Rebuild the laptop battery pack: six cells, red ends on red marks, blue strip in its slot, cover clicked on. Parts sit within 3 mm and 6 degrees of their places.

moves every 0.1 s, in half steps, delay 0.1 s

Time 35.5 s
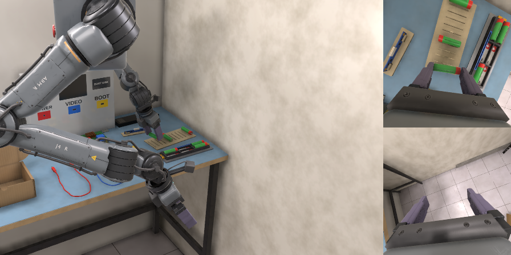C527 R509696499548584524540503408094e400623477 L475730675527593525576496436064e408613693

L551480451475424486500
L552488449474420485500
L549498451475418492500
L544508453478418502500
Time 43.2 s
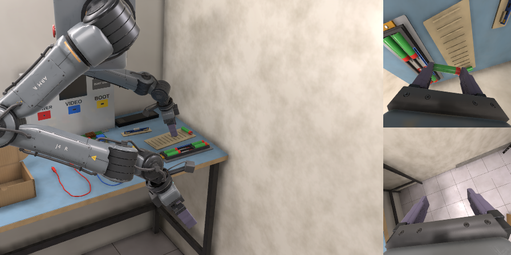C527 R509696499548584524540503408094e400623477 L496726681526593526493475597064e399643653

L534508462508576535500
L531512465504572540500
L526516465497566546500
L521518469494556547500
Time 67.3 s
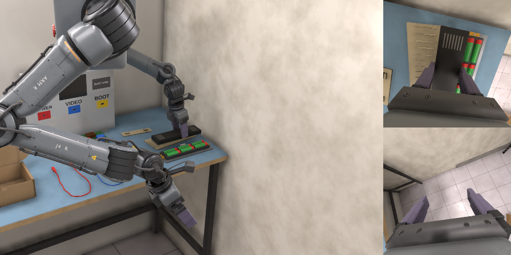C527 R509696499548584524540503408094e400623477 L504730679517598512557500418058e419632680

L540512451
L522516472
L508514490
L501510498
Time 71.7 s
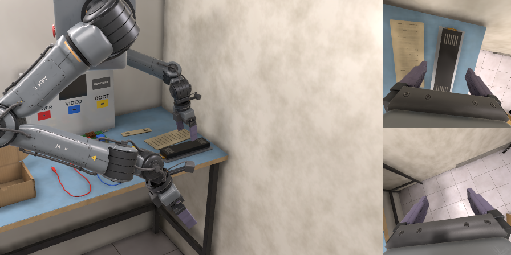C527 R509696499548584524540503408094e400623477 L509721667518598512557499418094e422635676

L491456494
L495480496
hold
hold
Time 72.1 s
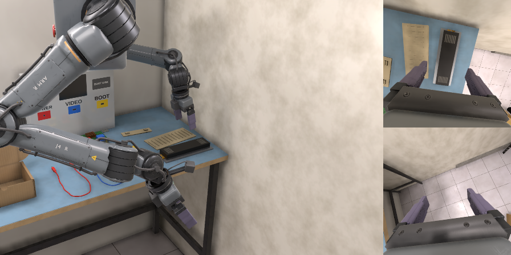C527 R509696499548584524540503408094e400623477 L507710666518598512557499418094e421634677

hold
hold
hold
hold
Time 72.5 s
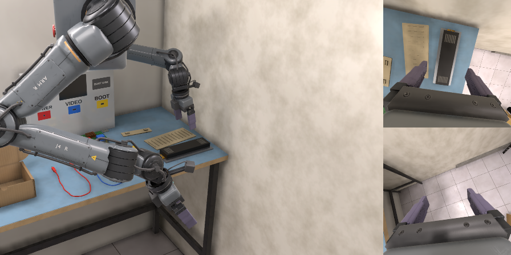C527 R509696499548584524540503408094e400623477 L507710666518598512557499418094e421635677

hold
hold
hold
hold
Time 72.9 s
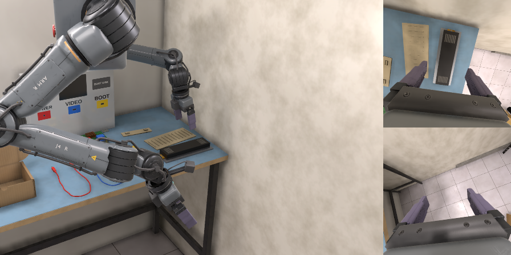C527 R509696499548584524540503408094e400623477 L507710666518598512557499418094e421635677

done
